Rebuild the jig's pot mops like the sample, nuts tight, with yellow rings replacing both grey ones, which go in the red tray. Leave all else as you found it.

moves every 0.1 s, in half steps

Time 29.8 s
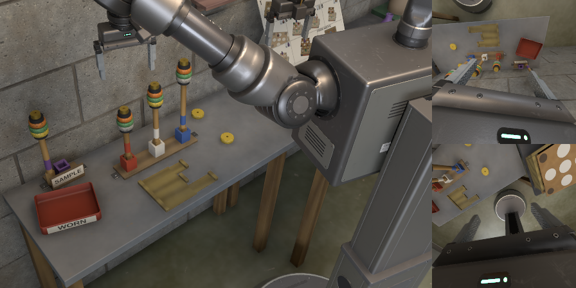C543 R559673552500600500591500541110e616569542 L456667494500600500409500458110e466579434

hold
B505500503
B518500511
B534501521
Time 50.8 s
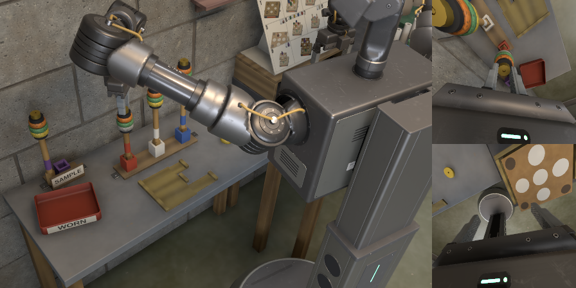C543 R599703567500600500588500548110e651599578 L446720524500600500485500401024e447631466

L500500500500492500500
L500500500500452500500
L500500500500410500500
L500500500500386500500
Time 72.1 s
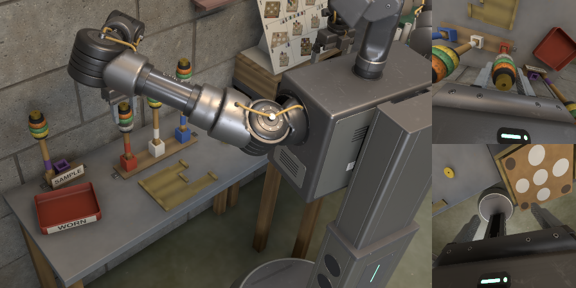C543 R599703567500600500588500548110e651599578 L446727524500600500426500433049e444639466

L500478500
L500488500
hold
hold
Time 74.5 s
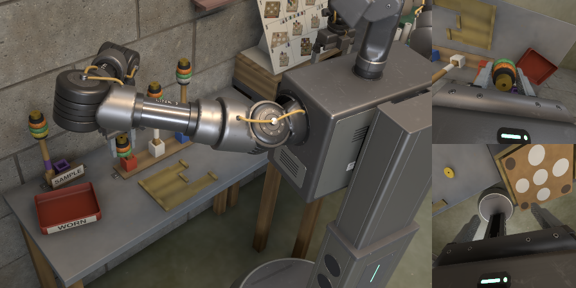C543 R599703567500600500588500548110e652599578 L448734494500600500426500433049e442646438

L503542481
L503542481
L502540484
L502542486e495536489
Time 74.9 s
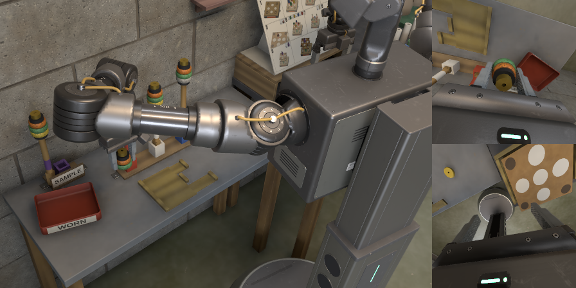C543 R599703567500600500588500548110e651599578 L448743491500600500426500433049e441651436

L501542487e495538485
L501544487e496534486
L501544488e498530495
L502542490e497530493
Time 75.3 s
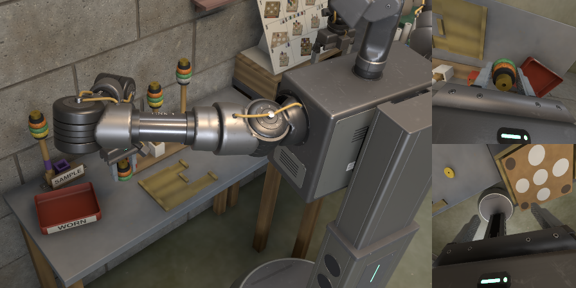C543 R599703567500600500588500548110e652599578 L448752488500600499426500433049e440658434

L502544490e498524495
L500544491e498526496
L501544493e497524499
L501544493e498530501
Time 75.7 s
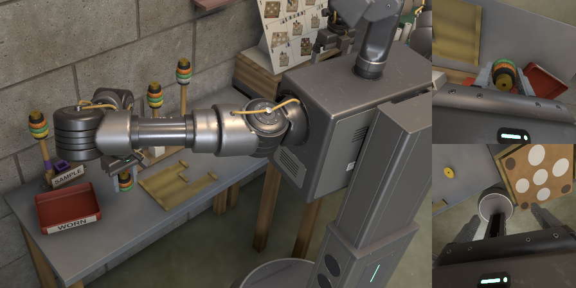C543 R599703567500600500588500548110e652599578 L449761487500600500426500433049e440663434

L500544496e497528499
L501546497
L499546498
L502544499
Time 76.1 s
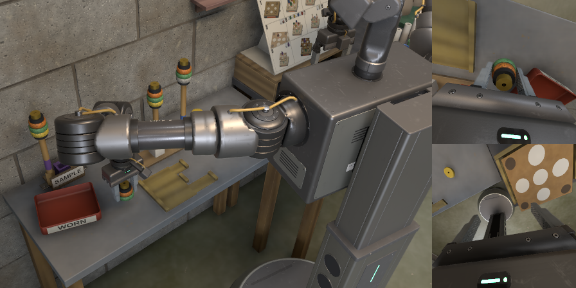C543 R599703567500600500588500548110e652600578 L448770486500600499426500433049e439668435

L500544500
L500540500
L500530500
L502522499
